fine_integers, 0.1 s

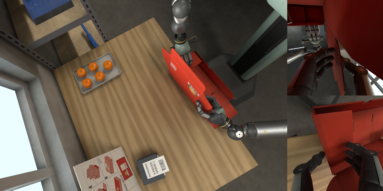R 533 -114 868, 2 34 -94, 5 94 34, 55, tips 0 -36 145, 23 36 147, 0 36 147, -23 36 147. L 591 135 917, 31 -92 23, 94 34 6, 7, tips 0 14 144, 23 -10 145, 0 -11 145, -23 -12 146. Base. Camera 860 210 1716, -4 -29 -96, -87 47 -11
53262,-11418,86797,814,30842,5357,5466,0,-3598,14486,2303,3607,14672,0,3638,14695,-2303,3577,14651,59150,13499,91745,8572,11190,-9887,707,0,1372,14360,2303,-1034,14516,0,-1105,14548,-2303,-1199,14581,0,0,0

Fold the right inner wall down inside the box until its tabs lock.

53267,-11404,86764,815,30832,5354,5063,0,-3489,14429,2303,3501,14623,0,3443,14595,-2303,3589,14670,59183,13497,91707,8557,11206,-9900,414,0,1061,14321,2303,-1034,14604,0,-1029,14593,-2303,-1066,14589,-11,6,2
